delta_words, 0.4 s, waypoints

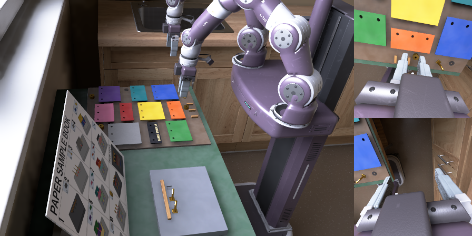R 27 615 1387, 0 100 0, -19 0 98, 94. L 78 657 1086, -7 100 -2, -16 1 99, 25. Base. Camera 1555, 5 59 81, 100 -8 0

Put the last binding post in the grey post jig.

R right 0 tipaway 0 L right 8 down 18 away 98 tipaway 1 ccw 2 tipright 3 B500500500
